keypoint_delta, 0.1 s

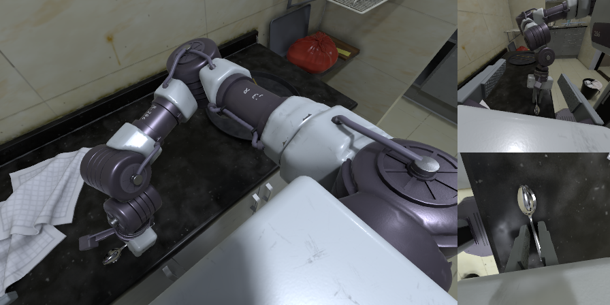R -242 592 137, -35 94 -6, -69 -21 70, 17. L -330 337 48, 72 7 69, 64 32 -70, 104. Camera 1346, 0 82 57, 100 0 0

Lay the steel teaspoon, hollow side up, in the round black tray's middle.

R500501500492499508507503493 L500500500
